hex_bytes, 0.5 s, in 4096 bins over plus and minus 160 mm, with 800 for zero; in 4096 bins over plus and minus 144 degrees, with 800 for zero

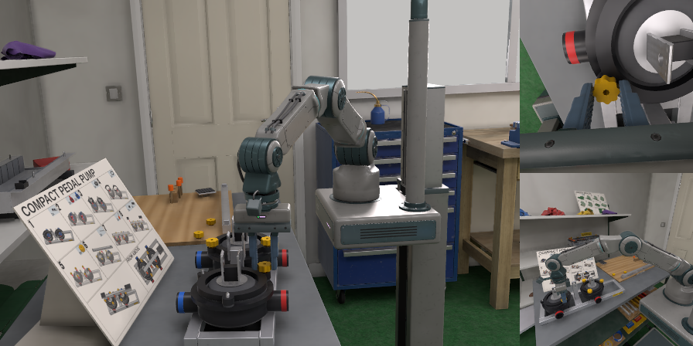R -8 424 1036, 0 100 0, -100 0 9, 28. Base. Camera 1399, -1 22 98, 100 4 0

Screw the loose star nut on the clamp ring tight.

8007F88037F9800B62FFE7FF800801
